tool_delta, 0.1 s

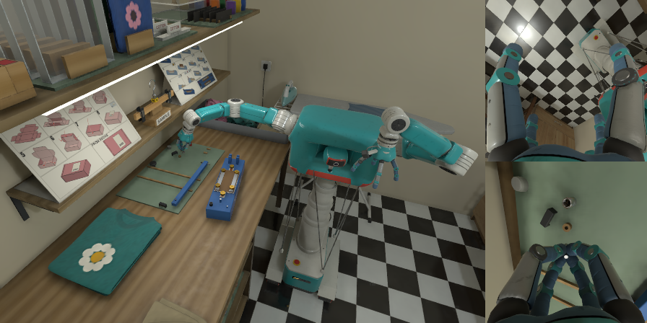R -306 870 1328, -34 93 12, 52 29 -80, 0, tips 0 -8 123, 8 0 123, 0 6 123, -6 0 123. L 497 609 801, 0 100 -1, -95 0 32, 126, tips 0 73 123, 73 0 123, 0 -73 123, -73 0 123. Base. Camera 1773, 2 58 81, 100 -4 0

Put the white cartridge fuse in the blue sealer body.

R497533484486510500500t500513492i481500488m500481487r519500487 L501500500500500500500 B500500500
